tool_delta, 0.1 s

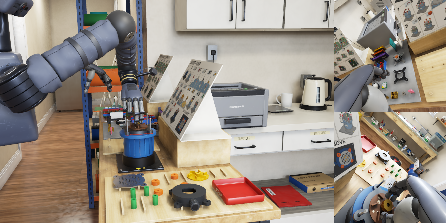R -113 273 1191, 2 100 -4, 26 -4 -96, 30, tips 15 24 125, 24 69 125, 6 69 125, -10 40 66, -21 39 59. L -321 206 1515, 0 100 0, -85 0 -53, 96, tips 15 12 123, 21 -106 124, 4 -106 125, -13 -107 122, -28 -104 102. Base. Camera 446, 0 20 98, 100 1 0

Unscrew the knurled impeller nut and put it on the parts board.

R501500500500500500491t500505500i500495500m500495500r500500500l500500500 L500500500 B500500500
